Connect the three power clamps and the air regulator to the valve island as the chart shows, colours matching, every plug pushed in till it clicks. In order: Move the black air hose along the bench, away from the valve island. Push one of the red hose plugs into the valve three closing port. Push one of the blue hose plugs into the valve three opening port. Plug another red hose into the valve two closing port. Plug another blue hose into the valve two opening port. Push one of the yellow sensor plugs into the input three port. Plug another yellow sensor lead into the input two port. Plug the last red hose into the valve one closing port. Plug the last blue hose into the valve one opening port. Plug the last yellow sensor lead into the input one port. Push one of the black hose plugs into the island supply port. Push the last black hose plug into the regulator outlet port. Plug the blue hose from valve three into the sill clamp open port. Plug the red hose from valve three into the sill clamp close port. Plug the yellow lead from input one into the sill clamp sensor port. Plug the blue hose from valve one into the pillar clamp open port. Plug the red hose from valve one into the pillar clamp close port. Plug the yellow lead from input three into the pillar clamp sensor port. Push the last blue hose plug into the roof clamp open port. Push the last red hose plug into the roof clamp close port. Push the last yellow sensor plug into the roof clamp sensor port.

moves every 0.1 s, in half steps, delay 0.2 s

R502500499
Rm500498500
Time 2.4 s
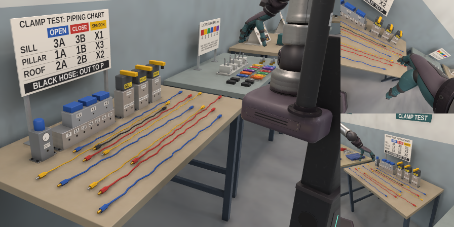C521 R588561623500600500431500572096t515488623i521606624m504606625r487607622l472604602e601469528

Ri498500500m500481499r500489501l500498501
Ri496500500m500456485r500458494l502476507
Ri495500500m502445462r502437467l506446496
Rm502460456r503450448l507439468
Ri498500500l505462455
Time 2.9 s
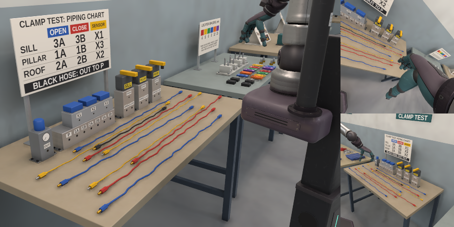C521 R588561623500600500431500572086t515488623i518605624m504572617r487576620l473589608e601469528

Rl501489465
Rm500499494l500500486
Rt500501500i500499500m500500495r500501495l500501494
R499502498t500512501i500489501
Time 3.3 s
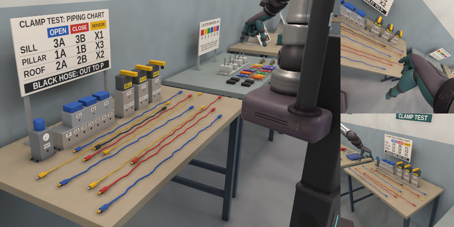C521 R588561623500600500431500572072t515488623i515605624m506543579r490539571l478538564e601469528

R499506498t500514501i500487501
R501508497t500513499i500485495
R502506499t500511493i500486487
Rt500513485i500487484
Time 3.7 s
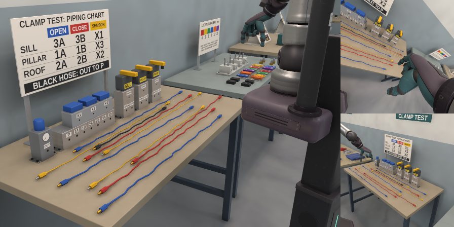C521 R588561623500600500431500572053t515500624i516593625m506543574r490540566l478539560e601469528

Rt501510484i501490488
Rt501511489i501490495
Rt501511496i501491499
Rt501507499i501495500
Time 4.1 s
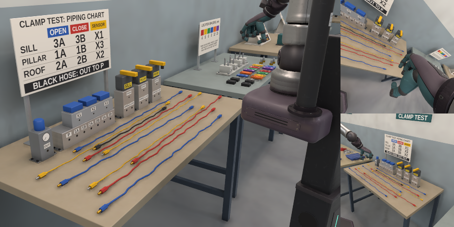C521 R588562623500600500431500572030t516515609i516576608m506543574r490540566l478539560e601469528

Rt500502500i500496500 E490510
Ri500497500 E466533
Rt500500499 E437561
Rt500504500 E419577
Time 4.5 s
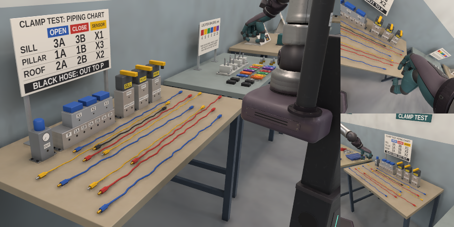C521 R588562623500600500431500572018t517523607i517568608m506543574r490540566l478539560e601469528

Rt501505500 E424572
Rt500501500i500498499r500500499 E449549
Rt500500499i500497499m500500498r500500497l501501498
Rt500500499m501500497l501500497
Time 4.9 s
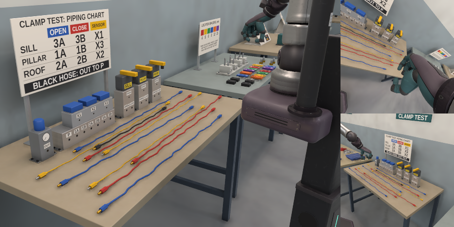C521 R588562623500600500431500572014t517526607i517567608m506543574r490540566l478539560e601469528

Rm501500497r500500497l501500497
Rt500501500m500500497r500500497l500500498
Rt500501500l500501498
Rr500501498
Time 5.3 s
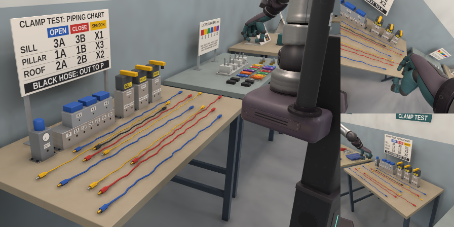C521 R588562623500600500431500572012t517527606i518564607m507543571r490540563l479539557e601469528

Rt500501501i499502501m500500505r500500502l500499503 B501500502
Rl500499503 B508497511
Ri500502500m500500502 B520493528
Rm500501501r500500502l500500502 B532489545
Rr500500502 B541486558
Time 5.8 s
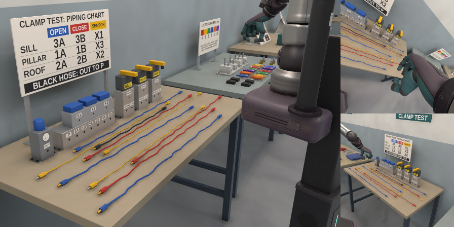C521 R586562623500600500430500572011t517528607i517566608m506543573r490540563l479539558e600469529

Rr500500502 B546485564
B545485563
B539487555
B529490541
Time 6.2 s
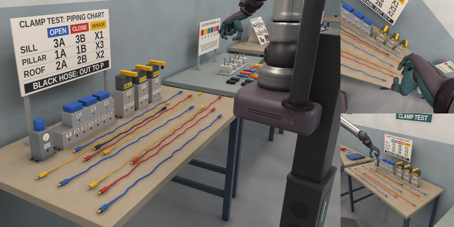C521 R561562634500600500420500560012t517528607i518566608m506544574r490540565l478539560e590469543

B516495524
hold
hold
hold
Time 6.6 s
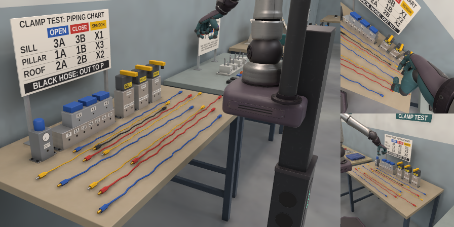C521 R539562640500600500413501549012t517528607i518566608m506544574r490540566l478539560e580469552

hold
hold
hold
hold
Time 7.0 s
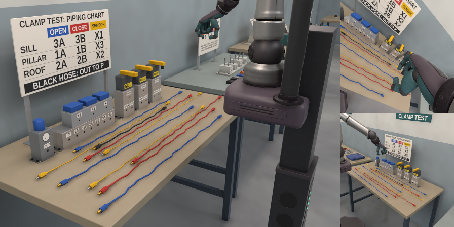C521 R540562638500600500413500549012t517528607i518566608m506544574r490540566l478539560e580469552

hold
R502502499
R502512499e500514500
R502528499e500528500
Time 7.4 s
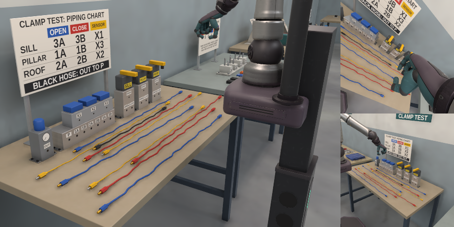C521 R540562639500600500413500549012t517528607i518566608m506544574r490540566l478539560e580469552

R502546499e500544500
R502560499e500552504
R500566500e499556507
R500562500e500556504
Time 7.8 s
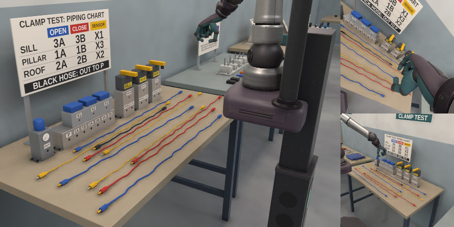C521 R540567638500600500413500549012t517528607i518566608m506544574r490540566l478539560e580472552

R500556500e498556501
R502554499e499556498
R502556499e500556500
R502554499e502556499
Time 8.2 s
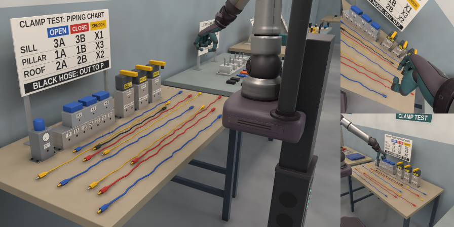C521 R540577639500600500413500549012t517528607i518566608m506544574r490540566l478539560e580481553

R502554499e500556500
R502554499e500556500
R502554499e500556500
R502550499e501556497
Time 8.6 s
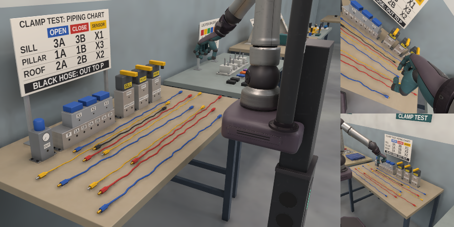C521 R540585639500600500413500549012t517528607i518566608m506544574r490540566l478539560e580490553

R502542499e501554493
Re501538493
hold
R500502500
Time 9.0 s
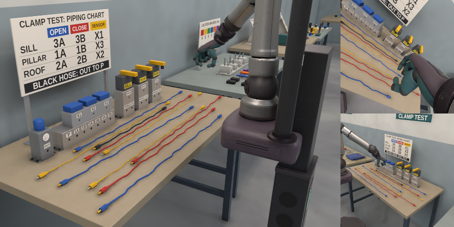C521 R540594639500600500413500549012t517528607i518566608m506544574r490540566l478539560e580500552

hold
hold
R502502499
R504506502499502498500
R506514510500504496500
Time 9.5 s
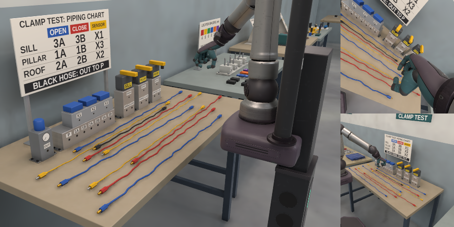C521 R540595639500600500413500549012t517528607i518566608m506544574r490540566l478539560e580502552

R508528523500510491500
R511544535498514485500
R514560549500518479500e474510556
R516574560501522474500e462516567
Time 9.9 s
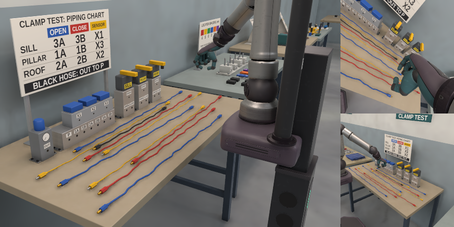C521 R541598641503600499415503552012t517528607i518566608m506544574r490540566l478539560e580502554

R514582570508524470500e447522574
R512588578513524467500e433528577
R507588586520520463500
R497584592529516463500
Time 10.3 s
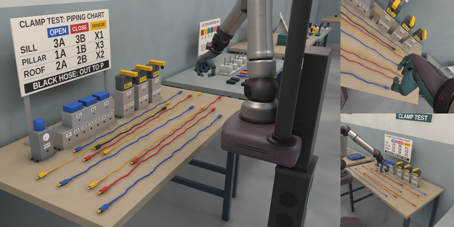C521 R544610651517598499423514562012t517528607i518566608m506544574r490540566l479539560e575505564

R480576594537510463500
R463564592543502466500e376558545
R442548588548492471500
R423534578549482477500
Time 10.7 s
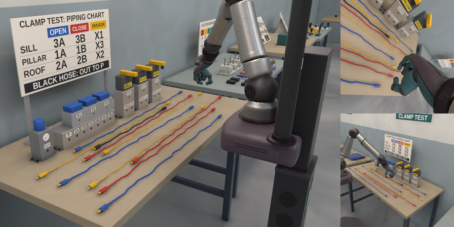C521 R544624666538592511433519571012t517528607i518566608m506544574r490540566l479539560e560511576

R403522564547474482500
R390512549543468487500e381570480
R384506534539464492500e392568472
R385504520534464495500e404564465
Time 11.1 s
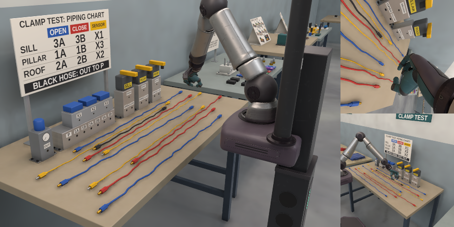C521 R534629679547582534429512570012t517528607i518566608m506544574r490540566l479539560e539522580

R394502507526466497500e420558465
R412502499520472498500e438546468
R436500497512478498500e457534476
R463500496
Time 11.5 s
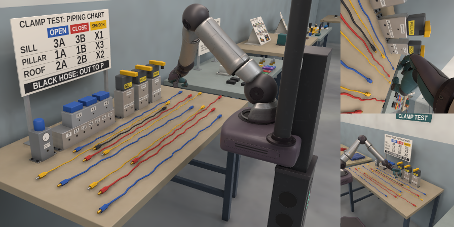C521 R512630685540570559416502555012t517528607i518566608m506544574r490540566l479539560e523532575

hold
hold
hold
hold
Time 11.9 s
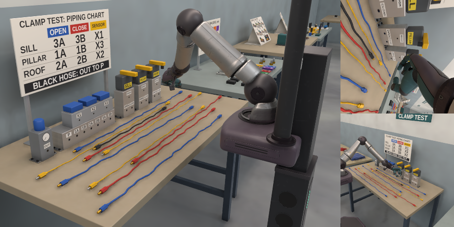C521 R506630684536567565412501548012t517528607i518566608m506544574r490540566l479539560e518536572

hold
hold
R504498500
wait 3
R498506501
R495514503
R486530508501498502500
R479546512
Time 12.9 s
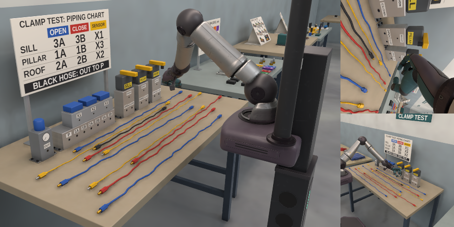C521 R506630684536567565412500548012t517528607i518566608m506544574r490540566l479539560e518536572

R469566518
R462580522
R460584523
R462580522
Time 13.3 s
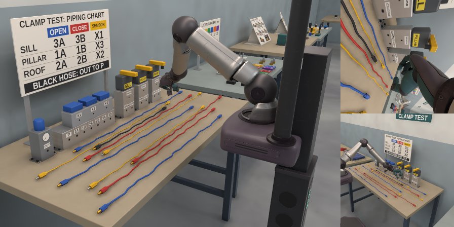C521 R502638687535567565412500548012t517528607i518566608m506544574r490540566l479539560e514543574

R467568519
R474554515
R483538510
R490526506
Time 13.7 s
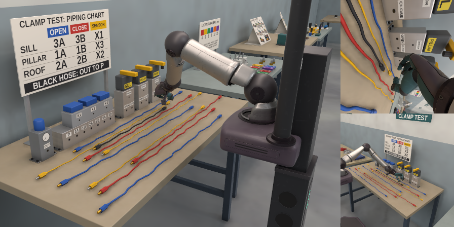C521 R495651690535567565412500548012t517528607i518566608m506544574r490540566l479539560e507556577

R495514503
hold
R500500500
hold
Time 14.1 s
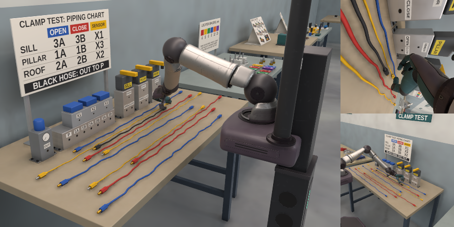C521 R493655691535567565412500548012t517528607i518566608m506544574r490540566l479539560e505562578

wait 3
R502506499t501502499i500498500
R500516500t501506497i501495498m500500498r500500498l500501498
R500532500502502499500t500503499i500498499m500499500r499500500l500500499
R498542501t501506498i501495498m500500498r500500498l501501498
R499544498t500499501i500499501m500500501r500500501l501500501
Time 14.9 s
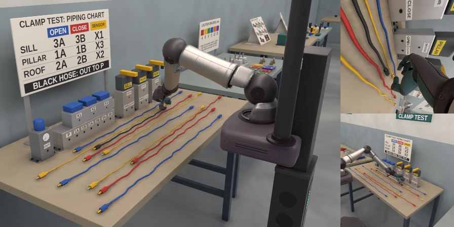C521 R493656691535567565412500547009t518530606i518564607m506544573r490540565l478539559e505564578

R499540498500502500500t500497501i500501501
R502532499i499503502m500500502
R502524499
hold
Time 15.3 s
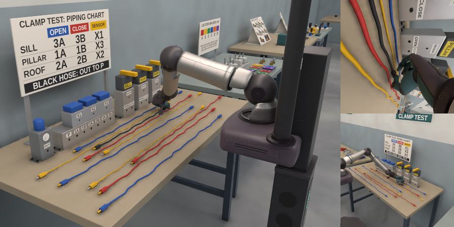C521 R493662692536567565412500548005t518533605i518562607m506544573r490540565l479539559e503571578

Rt500500501
hold
hold
Rt501505500i501496500
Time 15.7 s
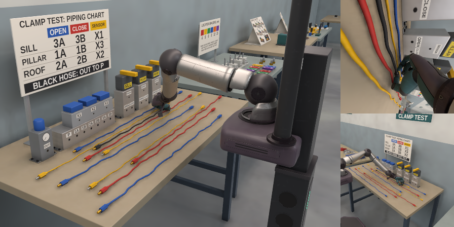C521 R492665691536567565413499549009t517530606i518564607m506543574r490540566l479539559e502574578

R504510500
Ri501496500
Ri500495500
Rt502498500i500499500
Rt502506497i501493497m500500498r500500499l500500499
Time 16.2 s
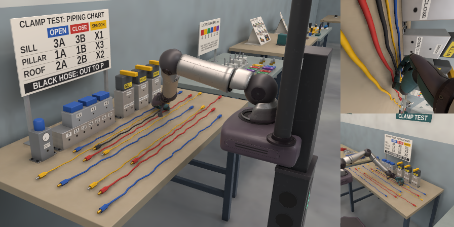C521 R492665692536567565413499549004t516533606i518561608m506543574r490540566l479539559e502574578

Rt503514492i503486492m500500497r500500497l500500497
Rt504519489i504482489m500500497
Rm500500497r500500497l501500497
Rm500500497r500500497l501501498
Rt504519489m500500497l501501498
Ri504481489m500500497r500500497l500500498
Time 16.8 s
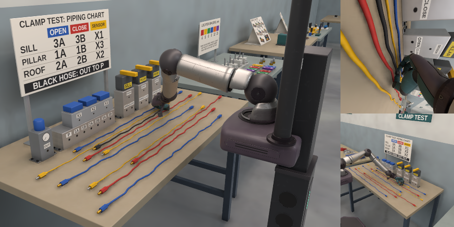C521 R492665692536567565413499549003t516534606i518561607m506544571r490540563l479539557e502574578

Rm500500497l500500498
Rm500500497r500501497l500500498
hold
R506500499t504518489i504482489m500501498l500501498
R506488499t504517490i504482490m500501498r499501498
R507468501
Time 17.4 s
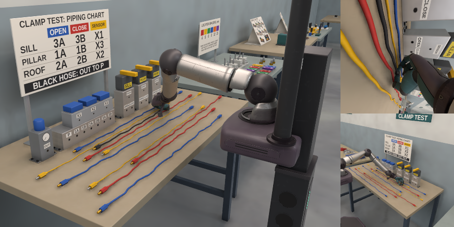C521 R492665692536567565413499549003t516534606i518561608m506544565r491541558l479540553e502574578

R510446506502502499500r499501499l500501499
R521428520505502497500r500502499
R534422536509504495500
R555426556513506490500
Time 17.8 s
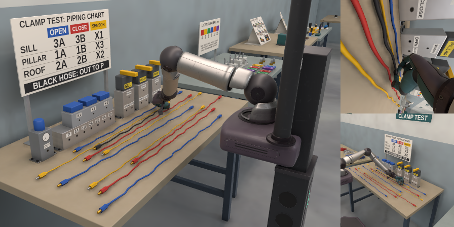C521 R493662692536567565413500549002t519534606i518559608m506545563r490542556l478541551e503570578

R569432573517508490500
R580436584521510488500
R583440589521510488500
R583440589520510486500
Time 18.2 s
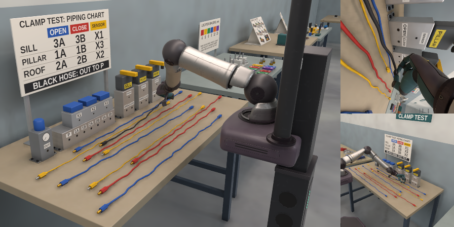C521 R500649700541561568414500551002t519534607i518559608m506545563r490543555l478542551e505565580

R585442590520510486500
R589444588520510486500
R593450583518512487500
R602456578513514490500
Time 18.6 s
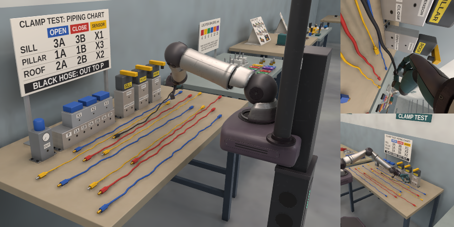C521 R514639715549550572417500556002t518534607i518559608m506545563r490543555l478542551e507569586

R609464571510518494500
R616470567507520496500
R620476565505522497500
R621476563503522498500
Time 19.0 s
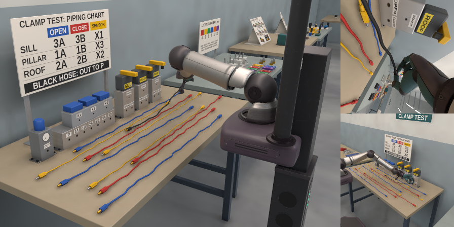C521 R530632728557541571422500563002t518534607i518559608m506545563r490543555l478542551e512573594

R624478556503522498500
R627484541500522500500
R630490523499524503500
R632498498498524504500
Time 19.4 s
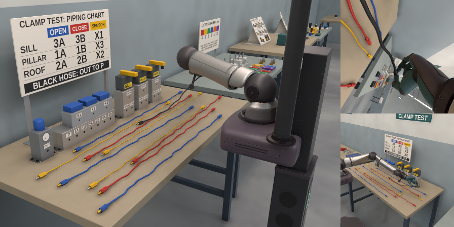C521 R550628739566538564430500572002t518534607i518559608m506545563r490543555l478542551e520575605

R632506481497524506500
R625526468493524511500
R608550464488522519500
R580580466484518528500
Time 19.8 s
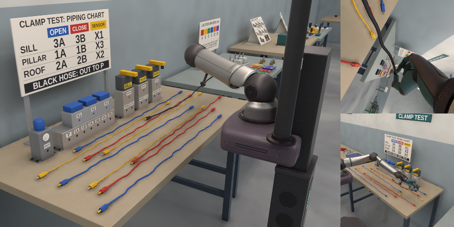C521 R571628740574540554441500581002t518534607i518559608m506545563r490543555l478542551e528574611

R549602470481512531500
R526608476483508530500
R512604481485504527500
R506592485489502520500
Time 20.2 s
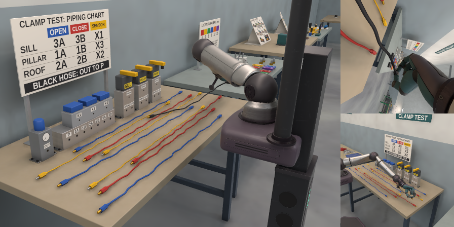C521 R586639735573553542450500587002t518534607i518559608m506545563r490543555l478542551e537569616

R505578488492502514500
R502562492
R502552495
R501538497499500503500
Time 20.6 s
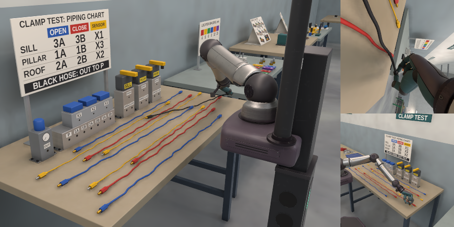C521 R588656732567565537452500588002t518534607i518559608m506545563r490543555l478542551e544571620

R501528497
R502514499
hold
hold
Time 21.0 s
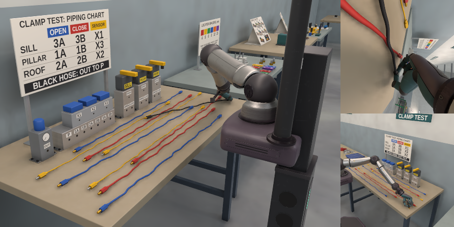C521 R588664732565567536452500588002t518534607i518559608m506545563r490543555l478542551e545576622

hold
Rt501509496i502492496
Rt500500501i500499500
Rt500498500i500502500
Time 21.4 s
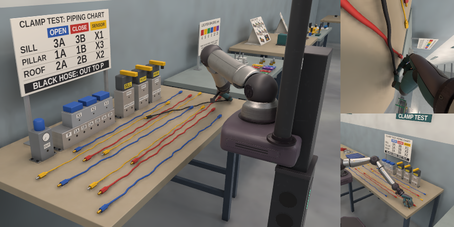C521 R588664732565567536452500588002t518534606i518559608m506545563r490543555l478542551e545577622

R502504496t500495500i499504500
R502502496t500493500i499507500m500499503r500499502l500499501
Rt500493500i499506499m500500506r500496504l501498505
Rt500498500i500503500m500499507r500499505l500499504
